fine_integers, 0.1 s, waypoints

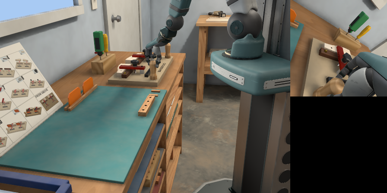R 291 -379 903, 2 -2 -100, 46 -89 3, 22, tips 15 22 124, 15 72 126, 7 45 69. Base. Camera 671 858 1284, -24 -89 -39, -96 27 -3
29111,-37909,90286,30265,7447,237,2165,1475,2189,12433,1508,7241,12554,652,4468,6942,0,0,0

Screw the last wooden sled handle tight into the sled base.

29094,-37942,90345,30320,7503,48,1956,-125,2489,12433,2908,6941,12554,649,4468,6870,8,4,-4
